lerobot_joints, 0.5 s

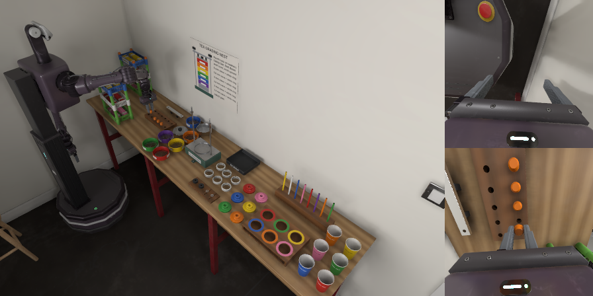R joints 101 41 -125 89 -62 8 55, 517 -260 865, 1 0 -100, -99 14 -1, 20. L joints 8 21 -119 31 3 -9 117, 75 293 393, 0 0 -100, 0 100 0, 110. Torso joints 745. Base. Camera -569 -1814 2101, 58 48 -66, 63 -78 0
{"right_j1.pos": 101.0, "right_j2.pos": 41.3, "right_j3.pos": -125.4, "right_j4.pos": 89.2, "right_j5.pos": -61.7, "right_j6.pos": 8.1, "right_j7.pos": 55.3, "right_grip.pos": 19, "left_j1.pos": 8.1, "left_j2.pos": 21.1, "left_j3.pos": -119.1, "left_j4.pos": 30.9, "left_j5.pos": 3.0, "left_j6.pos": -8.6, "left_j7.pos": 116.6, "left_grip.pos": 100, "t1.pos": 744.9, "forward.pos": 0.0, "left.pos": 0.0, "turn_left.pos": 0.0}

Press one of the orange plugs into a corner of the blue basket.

{"right_j1.pos": 115.6, "right_j2.pos": 43.3, "right_j3.pos": -121.4, "right_j4.pos": 95.3, "right_j5.pos": -75.1, "right_j6.pos": 16.7, "right_j7.pos": 57.0, "right_grip.pos": 0, "left_j1.pos": 8.0, "left_j2.pos": 21.0, "left_j3.pos": -119.1, "left_j4.pos": 30.6, "left_j5.pos": 3.0, "left_j6.pos": -8.4, "left_j7.pos": 116.6, "left_grip.pos": 100, "t1.pos": 745.0, "forward.pos": 0.0, "left.pos": 0.0, "turn_left.pos": 0.0}
